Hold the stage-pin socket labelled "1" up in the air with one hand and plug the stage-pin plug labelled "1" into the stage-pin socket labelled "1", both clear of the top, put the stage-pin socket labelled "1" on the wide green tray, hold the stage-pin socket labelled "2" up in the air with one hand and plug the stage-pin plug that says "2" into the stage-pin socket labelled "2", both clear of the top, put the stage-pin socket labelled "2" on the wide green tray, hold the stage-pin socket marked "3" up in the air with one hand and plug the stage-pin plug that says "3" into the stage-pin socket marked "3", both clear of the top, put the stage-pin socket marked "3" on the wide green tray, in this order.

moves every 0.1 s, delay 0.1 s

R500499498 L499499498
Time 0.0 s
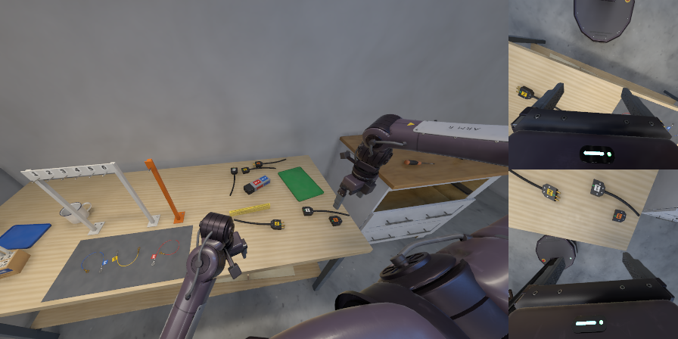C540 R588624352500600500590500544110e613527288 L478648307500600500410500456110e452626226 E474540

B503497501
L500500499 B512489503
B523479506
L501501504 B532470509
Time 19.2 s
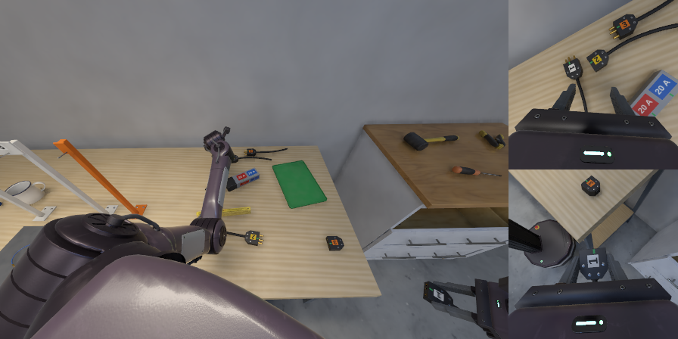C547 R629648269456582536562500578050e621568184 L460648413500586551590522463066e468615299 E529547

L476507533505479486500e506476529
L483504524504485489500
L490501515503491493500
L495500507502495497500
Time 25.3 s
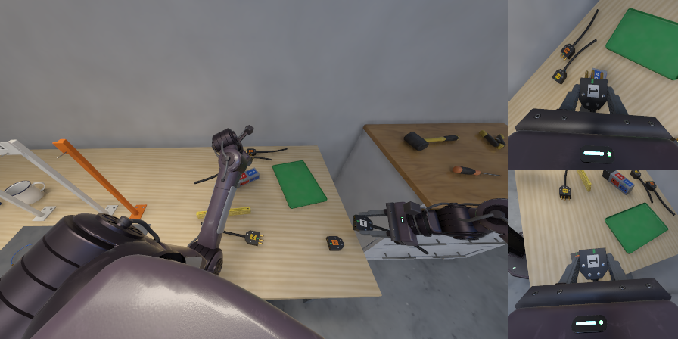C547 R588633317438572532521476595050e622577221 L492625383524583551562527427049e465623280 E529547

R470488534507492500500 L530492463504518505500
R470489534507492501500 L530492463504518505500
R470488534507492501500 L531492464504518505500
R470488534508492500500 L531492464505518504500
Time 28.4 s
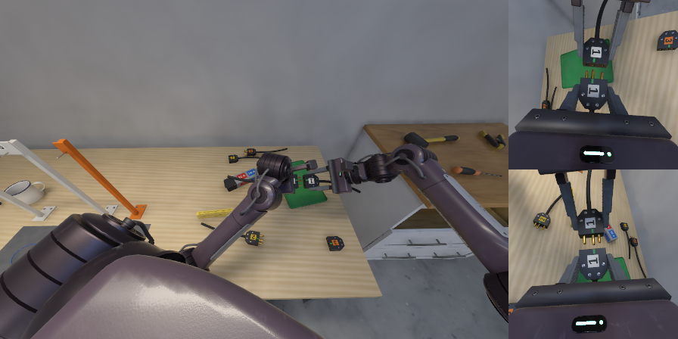C547 R552622351427562529495453588050e605575256 L535620349540581544505546411049e457625277 E529547

R498499498 L509500501
R497499499500499501500 L510501500
R495499498 L510501501501501499500
R493499498500498501500 L509501501
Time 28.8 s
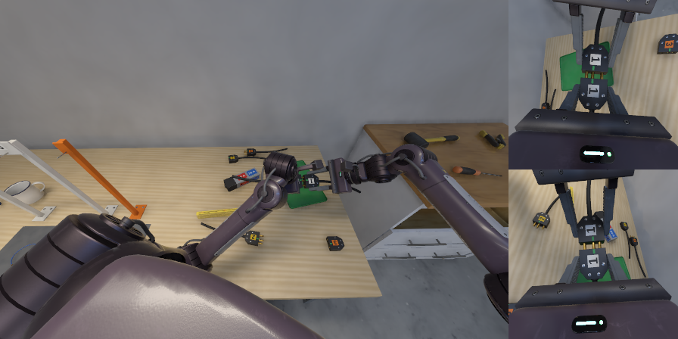C547 R552622351427562529495453588050e604575256 L539620350539581544505546411049e459624280 E529547

R490498497500497502500 L509501500500502498500
R489498497 L509500500
R487498496500497503500 L509501500501501498500
R486497496500498504500 L509501500501500497500
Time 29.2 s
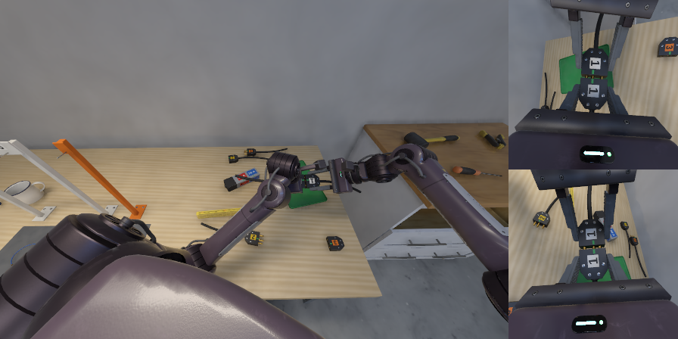C547 R552622352427562529495453588050e604574256 L541621350540581543504545411049e461624279 E529547

R485497496500498504500 L509500500501500496500
R484497496500497504500 L509500500
R483497496 L509500500
R482497496500495503500 L509500500501502498500
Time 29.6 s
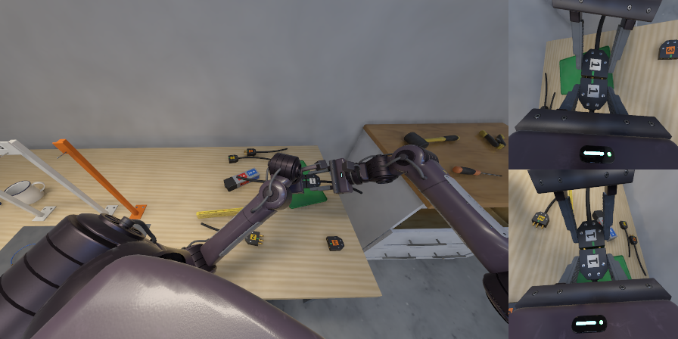C547 R553623352427562530497454589050e604575256 L543621351540580544506546411049e461624279 E529547

L510500500
L509500500501502498500
hold
R483496495500497504500 L508499499501500497500
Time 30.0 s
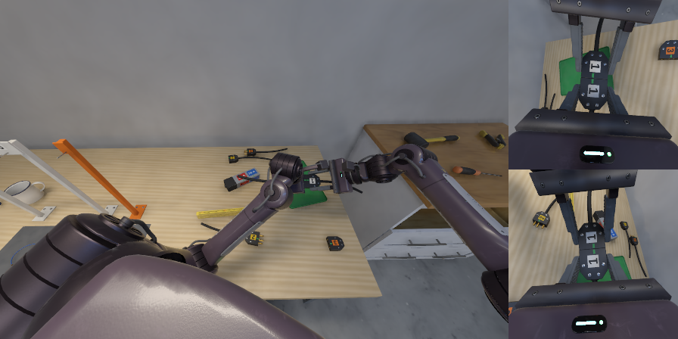C547 R553623352427562529496454589050e604574256 L543621351540580543505546411049e462624279 E529547

R483496495500498504500 L509500499
hold
L508500500501501498500
R482497496501495503500
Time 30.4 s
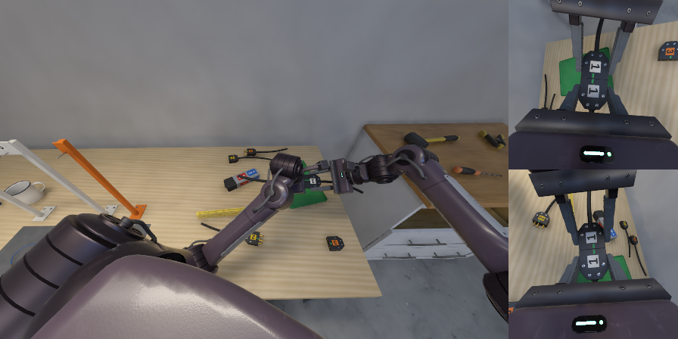C547 R553623352427562530497454589050e604575256 L544621351541580544505546411049e462624279 E529547

L508500500500502498500
L507500500
R483496496 L506499499501501499500
R485496496501497502500 L504498498501500499500
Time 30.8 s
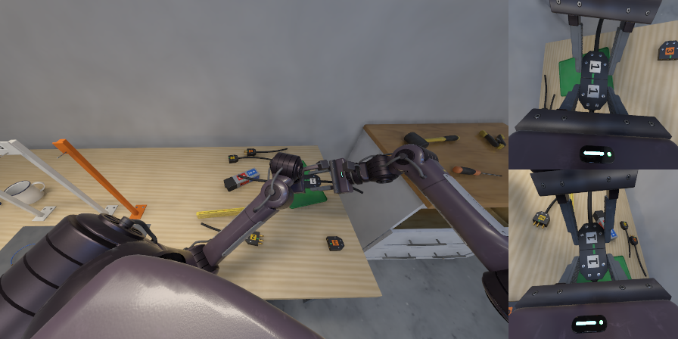C547 R553623352427562529496454588050e604574256 L544622351541580543504545411049e463624279 E529547

R488497496500498501500 L501498498501500500500
R491497497500499500500 L499498498500499500500
R495498497500500499500 L497498498500499501500
R498498498 L496497498500499502500
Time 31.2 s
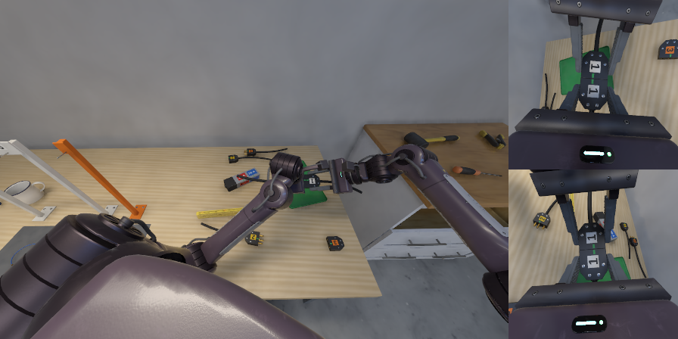C547 R552622351427562529495453588050e604574256 L543621350540581544505546411049e461623280 E529547

R500499498500501499500 L496498498
R502499499500501498500 L496498499
L496499498500499501500
hold
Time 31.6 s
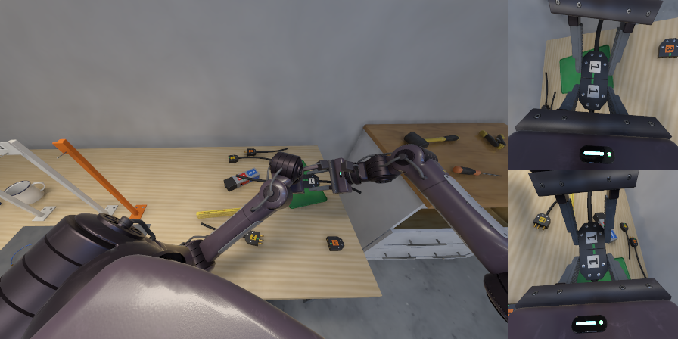C547 R551622351427562529496453588050e604575256 L542620350539581544505546411049e460623282 E529547

R503500499500501498500
L497499499
L497499499500500501519
hold
hold
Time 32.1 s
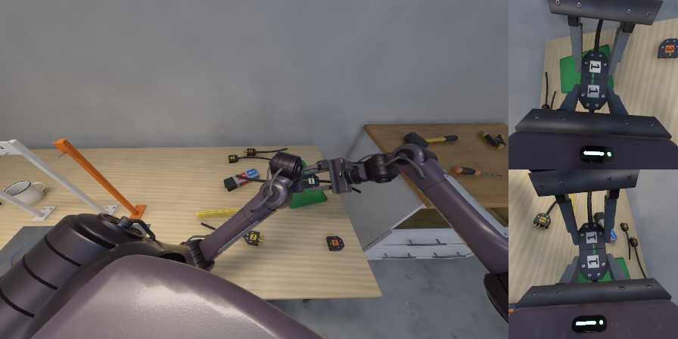C547 R551622351427562529495453588050e605575256 L542620350539581544505546411049e460623282 E529547

hold
hold
hold
L498498498
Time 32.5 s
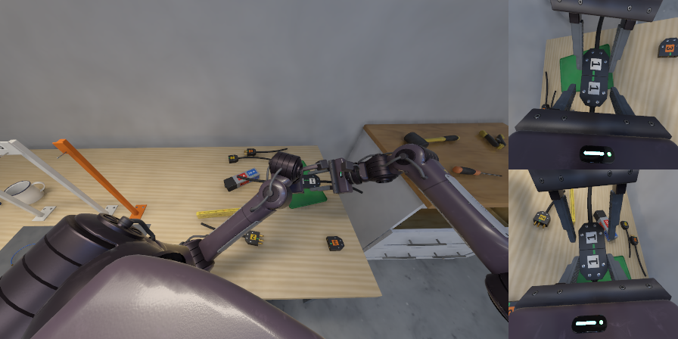C547 R552622351428563529495453588050e605574255 L542620350538581544505546411068e459623282 E529547

L495491495
R498498499500500501500 L492483491
R497498499 L490477488502501500500
R497499500499502501500 L490473488504502500500
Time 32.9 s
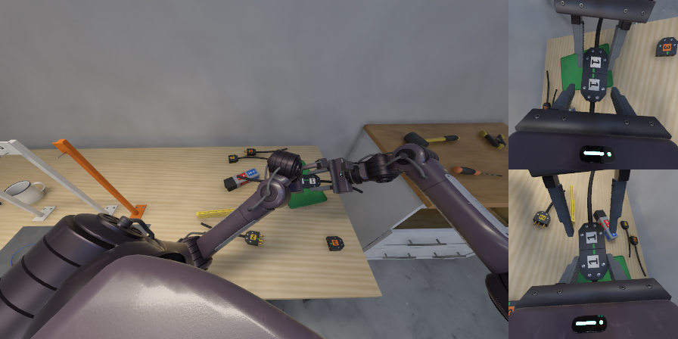C547 R552622351428563529495453588050e605574256 L540617348538581544505546411068e457622285 E529547

R499500503496505500500 L493474492507504502500
R501501506494508500500 L497477498511507504500
R502502510493512499500 L502482506515509506500
R503503511492514499500 L505484511518510508500
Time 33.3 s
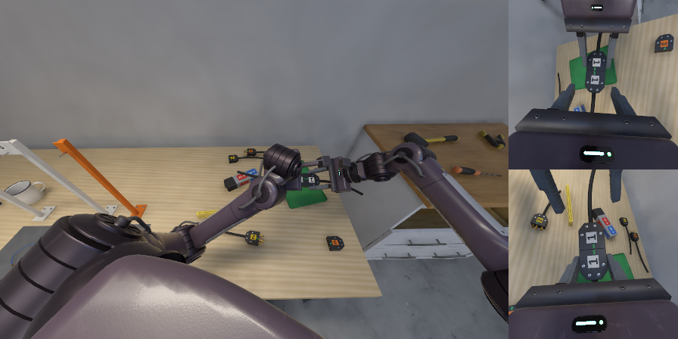C547 R552622353430565531502458591050e604575257 L537606345538577551498556417068e452620293 E529547

R503503512492515499500 L506486512520510509500
R504503512492516499500 L506486512520510509500
R504503512492516499500 L507485512520509510500
R504503512492516499500 L507485511520509511500
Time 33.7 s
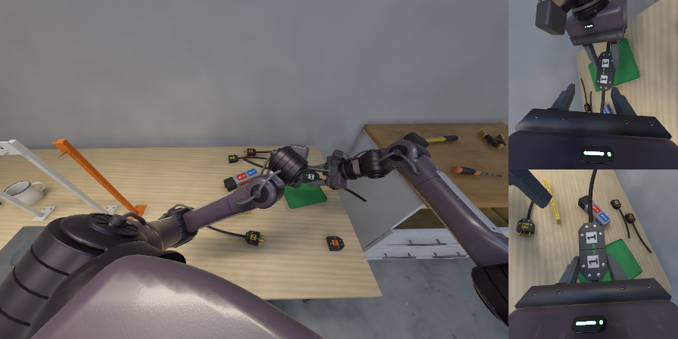C547 R554624359439570537523470593050e602575258 L540600351537565566478575438068e445613303 E529547

R504503512493516499500 L507486511520508512500
R504502511494517500500 L507485511520507513500
R505503511494517500500 L506484511519506513500
R505503511494517500500 L507485511519505514500
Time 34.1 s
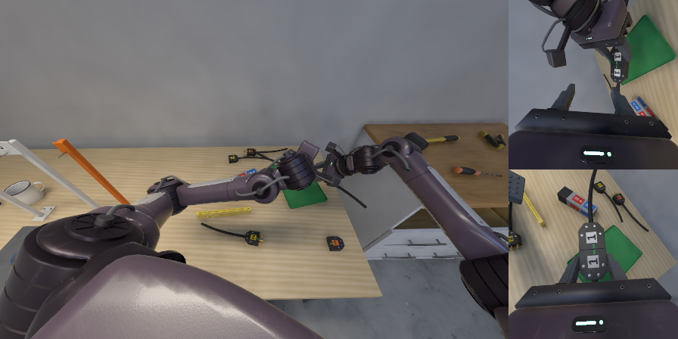C547 R556626365451576543545480587050e599575261 L543593356535549580456584467068e440597319 E529547

R504502512495517500500 L506487512518505515500
R505502512496517501500 L503488514517506516500
R505502511496517501500 L499493519514508517500
R505502511496518501500 L496498525511510519500
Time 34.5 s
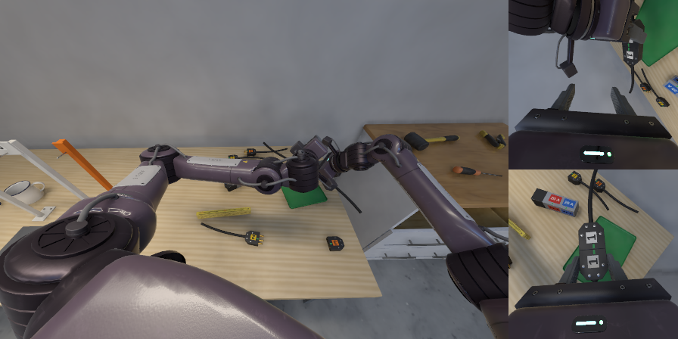C547 R558629371464580548569488571050e594576264 L545587364532532589433574498068e438575330 E529547

R504502511497518501500 L492503531509513521500e480506492
R504503511498517501500 L488506535507515522500e476508490
R505503511498517501500 L486509537506516522500
R505503511498518501500 L487510537507517522500
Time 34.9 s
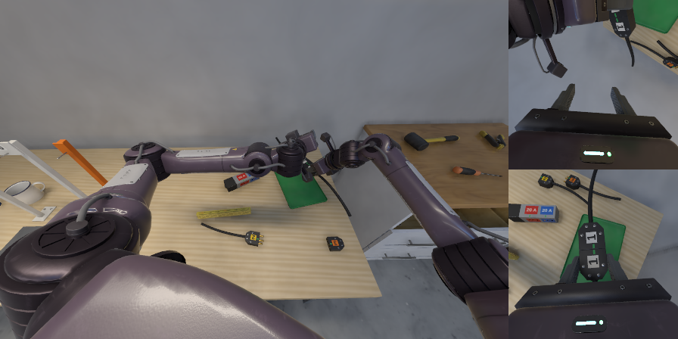C547 R561631377476582552586493551050e590576267 L541590379540532586415548521068e428577326 E529547

R506502511499518502500 L487508537508518521500
R506502511500517502500 L487508537509518520500
R506502510500517502500 L487508536509518520500
R506502510501518502500 L487507536510518520500
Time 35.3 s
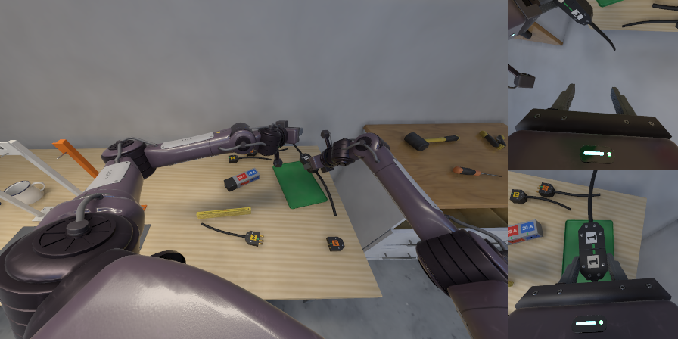C547 R563632382487582555596495529050e586576269 L536594394550536579413519546068e422572325 E529547

R506501510501518502500 L488507535510518518500
R505501509501516502500 L488506533510517517500
R504500508502513501500 L490505527509514514500
R504500505502510501500 L493503519508511510500e507494505
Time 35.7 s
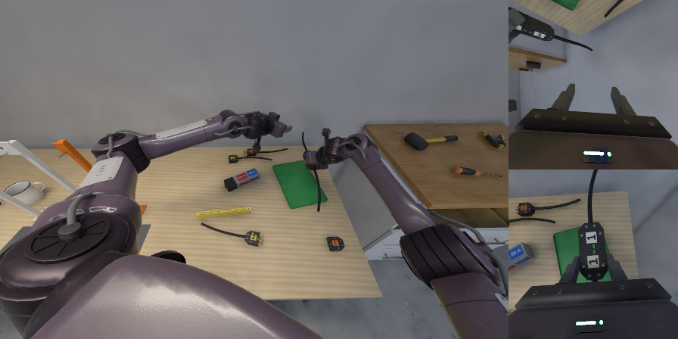C547 R565634388500582557600499502050e580576272 L530597410559541570428487568068e421567326 E529547

R502500501501506501500 L497501509505506505500
L499498502
L500499498500500500500
hold
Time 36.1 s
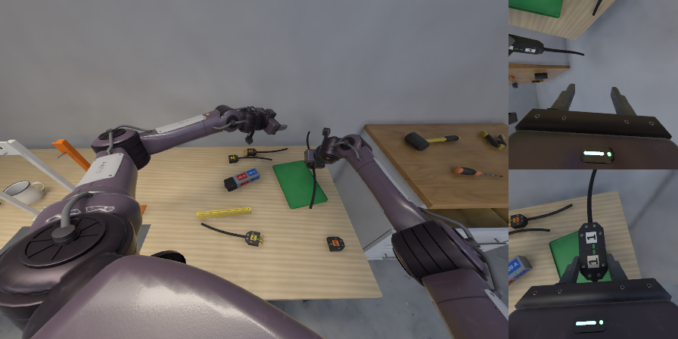C547 R566634390505581558600500492050e577576273 L528599416562541567437475574068e422565326 E529547

hold
R500498497
L501498498
L502498498
hold
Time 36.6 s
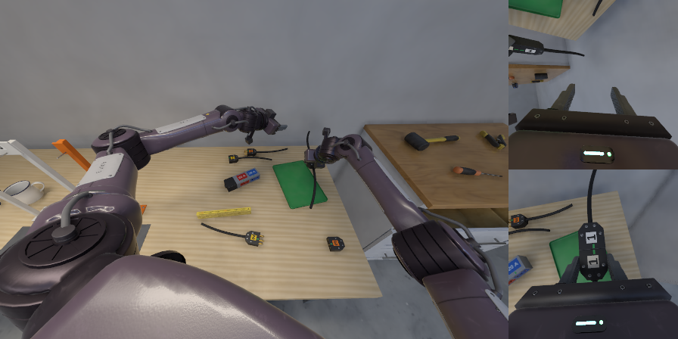C547 R566634390505581558600500493050e578576273 L528599416562542567437475574068e422566327 E529547

hold
hold
R501500497 L500501498
R501506497e496502503 L500507498e504508502
R500515497e495510504 L500515498e504516502
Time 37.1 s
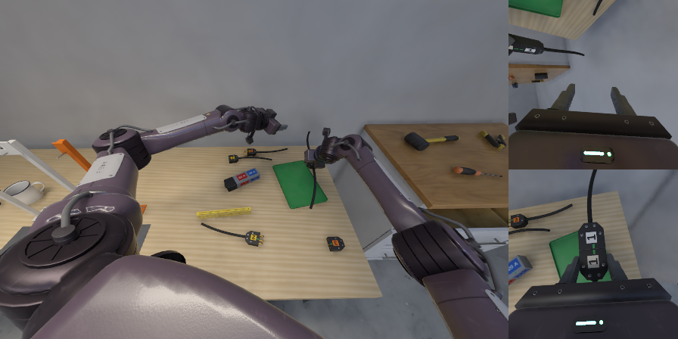C547 R566634390505581558600500493050e578576273 L529599416562541567437475574068e422566327 E529547

R500521498e494517503 L500522498e504522502
R500521498e494519503 L500523498e504522502
R500519498e495518502 L500521498e504521502
R500517497e496518502 L500517498e504521502
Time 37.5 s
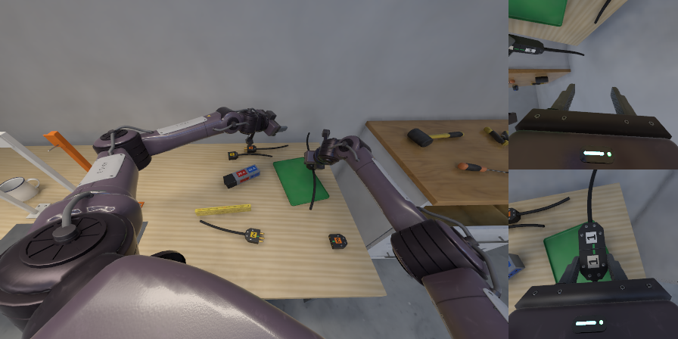C547 R566636390505582558600500493050e577576273 L529601416562542567437476574068e422566327 E529547

R500517497e496518502 L500517498e504521502
R500517497e496517503 L501517498e504521502
R500512497e497516503 L500513498e504520502
R500504498e497509502 L500505498e504512502
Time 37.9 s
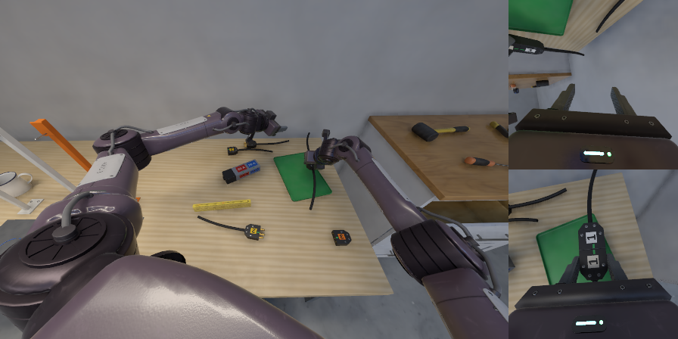C547 R566636390505581558600500493050e577575273 L529600416562542567437475574068e422566327 E529547

L500500498
R500497497
hold
hold
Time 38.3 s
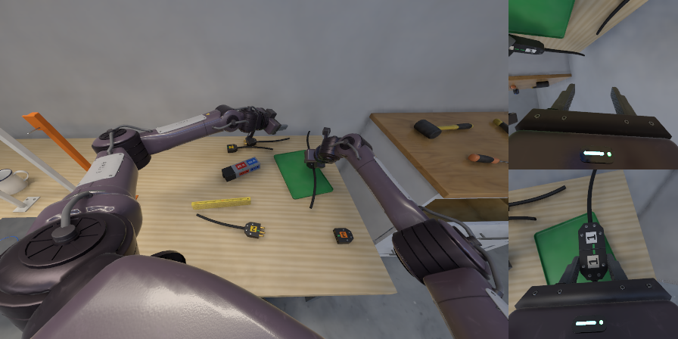C547 R566634390505581558600500493050e578575273 L529599416562541567437475574068e422566327 E529547

R501506497
R501513497
R501518497
R501520497
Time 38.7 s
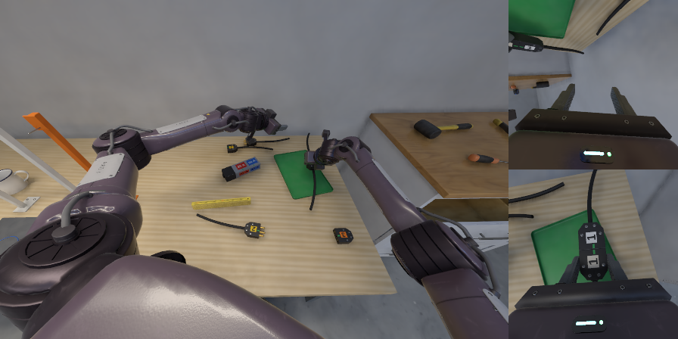C547 R567637390505581558600500493050e577576273 L529599416562542567437475574068e422566327 E529547

R501518497
R501514498
R501510497
R500506497500501500510
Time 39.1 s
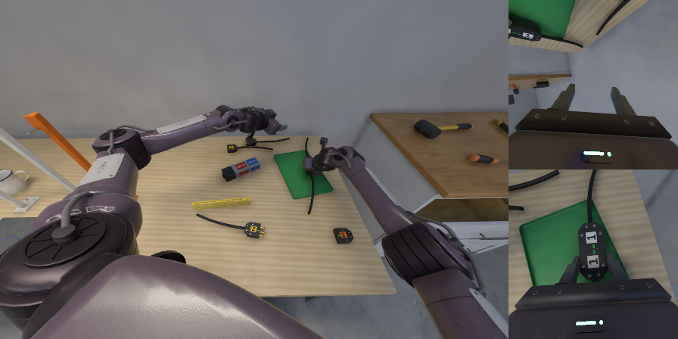C547 R567646390505581558600500493050e574578273 L529599416562542567437475574068e422566327 E529547

R500503497
hold
hold
hold
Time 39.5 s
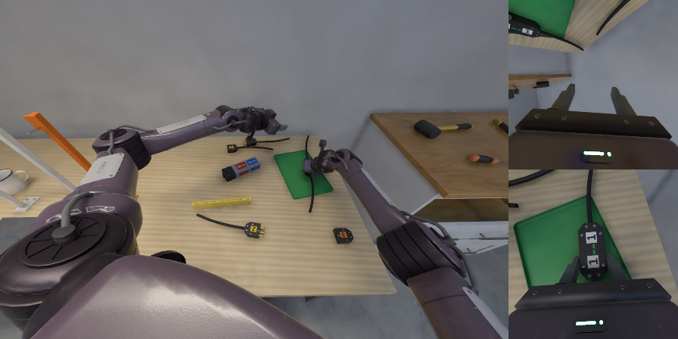C547 R567648390505581558600500492050e572579274 L529599416562542567437475574068e422566327 E529547

hold
hold
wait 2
R500498496
R500498495
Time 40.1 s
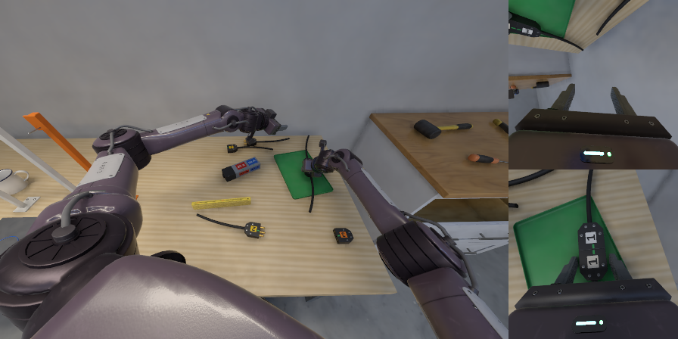C547 R567648390505581558600500492060e572579274 L529599416562542567437475574068e422566327 E529547

R501498495
hold
hold
hold
R499490496
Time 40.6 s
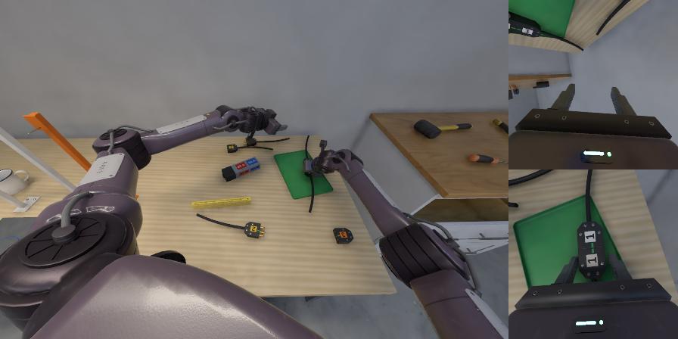C547 R567648389505582558600500492060e574579273 L529599416562542567437475574068e422566327 E529547

R499481495
R499473492
R499466489
R499462486e517492496
